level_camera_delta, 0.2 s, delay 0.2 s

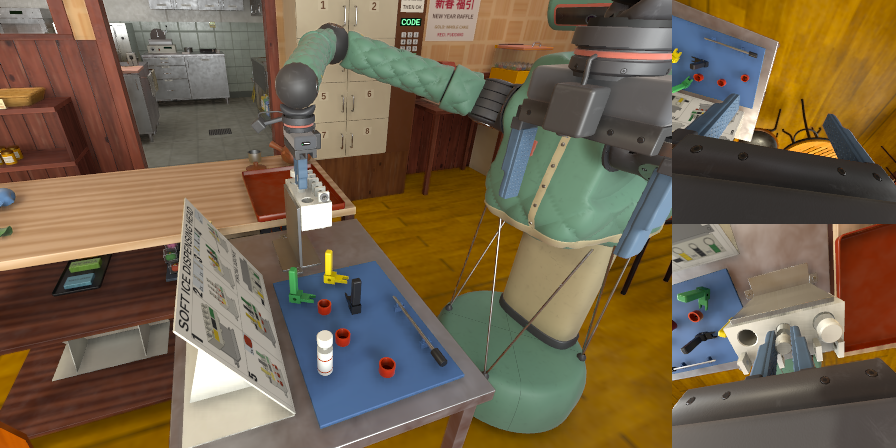R -78 323 752, 0 100 1, -33 -1 94, 18. L 216 152 293, 0 100 0, 42 0 -91, 110. Base. Camera 519, 1 50 87, 100 -1 0

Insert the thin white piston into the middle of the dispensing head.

R499501500500500500515 L498500500500500500500 B500500500
